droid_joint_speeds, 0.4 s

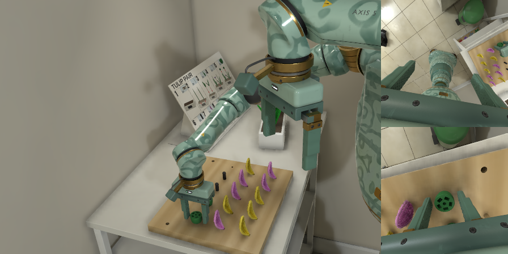R joints 62 41 -81 70 -133 85 -39, 509 -312 46, 0 0 -100, 70 -71 0, 50. L joints 131 17 -107 83 162 -110 97, 446 64 471, 0 0 -100, 0 -100 0, 110. Torso joints 448. Base. Camera 756 550 817, -26 -85 -47, -94 34 -10

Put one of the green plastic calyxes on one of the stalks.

[-0.01, -0.01, 0.00, -0.01, 0.00, -0.01, 0.00, 0.54, 0.00, 0.00, 0.00, 0.00, 0.00, 0.00, 0.00, 0.00, 0.000, 0.000, 0.000, 0.000]
